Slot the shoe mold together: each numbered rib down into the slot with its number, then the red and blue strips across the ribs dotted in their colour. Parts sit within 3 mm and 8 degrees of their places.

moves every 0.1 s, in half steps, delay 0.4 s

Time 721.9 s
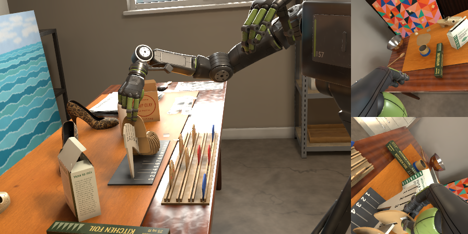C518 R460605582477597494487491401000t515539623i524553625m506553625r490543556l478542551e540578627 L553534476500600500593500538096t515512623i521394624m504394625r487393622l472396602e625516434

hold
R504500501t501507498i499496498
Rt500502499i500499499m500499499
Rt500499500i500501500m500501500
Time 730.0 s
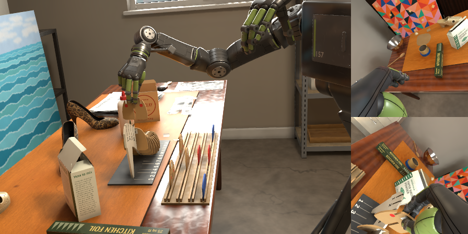C518 R461588579479598497479493402000t515539624i524553626m506555625r490542556l478542551e539574629 L552535476500600500593500538096t515512623i521394624m504394625r487393622l472396602e625516434

hold
hold
R500506500498506500500
R500514500496510499500
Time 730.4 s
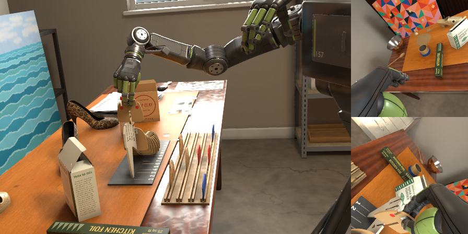C518 R459589577479598496487493401000t515539624i524553626m506555625r490542556l478542551e535570623 L553534476500600500593500538096t515512623i521394624m504394625r487393622l472396602e625516434

R502528500
R504538499
R504546499
R502544502
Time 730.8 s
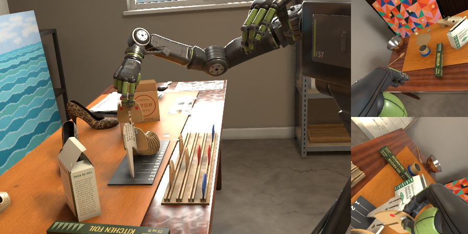C518 R459590577478598495484492402000t515539624i524553626m506555625r490542556l478542551e536570623 L552534476500600500593500538096t515512623i521394624m504394625r487393622l472396602e625516434

R502536502500502500500
R502526500
R502518500
R502514500
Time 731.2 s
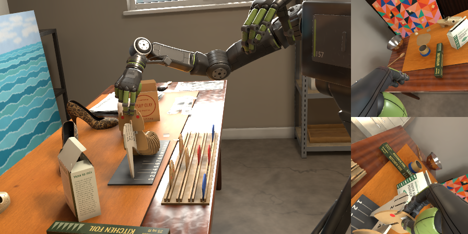C518 R459598576479598495483491402000t515539624i524553626m506555625r490542556l478542551e538574624 L553534476500600500593500538096t515512623i521394624m504394625r487393622l472396602e625516434

R502510500
hold
hold
hold
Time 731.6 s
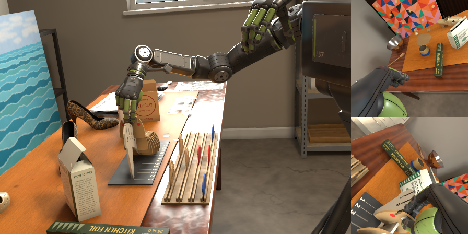C518 R459604577479598495482491402000t515539624i524553626m506555625r490542556l478542551e539577624 L552534476500600500593500538096t515512623i521394624m504394625r487393622l472396602e625516434

Rt501505498i499497499m500498499
Rt500501500i500499500m500499500
Rt500498500i500502500m500502500
Rt500496500i500504500m500504500
Rt500496500i500505500m500505500
Ri500504500m500503500
Rt500499500i500503500
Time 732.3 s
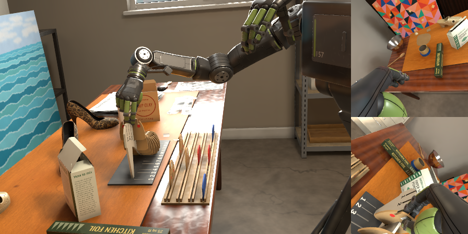C518 R459605576479598495482491402001t514538624i524554626m506555625r490542556l478542551e539578624 L552534476500600500593500538096t515512623i521394624m504394625r487393622l472396602e625516434

Ri500503500
R502482500502498502500
R502456500508494501500
R503450506512494500500
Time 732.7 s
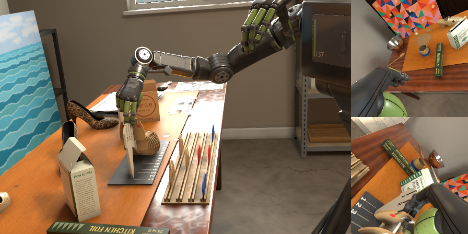C518 R459605577479598495482491402009t514534624i523558625m506559625r490542556l478542551e539578624 L552534476500600500593500538096t515512623i521394624m504394625r487393622l472396602e625516434

R506470517512494498500t500499500i500501500r500500503l500498504
R507490521508496499500m500501500r500499504l500499503
R504500514r500500505l501498506
R502510504r500500504l501500503
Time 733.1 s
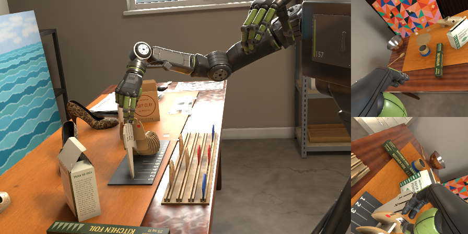C518 R459600577478598498485495401010t515535624i524560625m506559625r490542556l478542551e538575623 L552534476500600500593500538096t515512623i521394624m504394625r487393622l472396602e625516434

R502518500i500499500r500500504l500500503
R502524500r500500502l500500502
R502528500r500500502
R502528500i500501500r500499501
